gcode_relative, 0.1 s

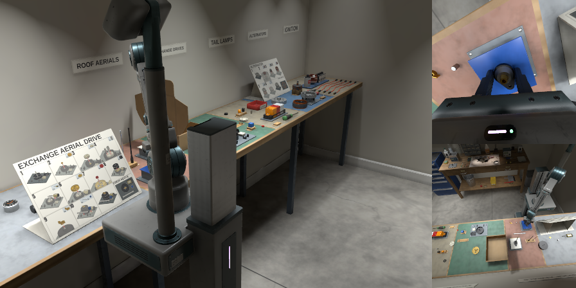R 355 -221 916, 1 0 -100, 33 94 0, 41. Base. Camera -799 817 1637, 57 -73 -38, -79 -61 -2

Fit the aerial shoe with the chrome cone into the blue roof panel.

G91 G1 X0.1 Y-0.1 Z-0.8 A0.0 B0.0 C0.0 S30.7
